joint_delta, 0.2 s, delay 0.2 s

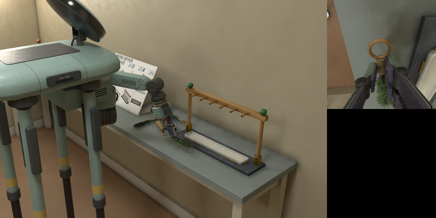R joints -74 97 85 139 78 68 -153, 566 -59 68, 9 -33 -94, 100 0 10, 14. Torso joints 619. Base. Camera -527 -1239 892, 61 69 -40, 75 -66 1

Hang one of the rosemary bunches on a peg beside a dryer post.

R688570469485562507469496 B500500500
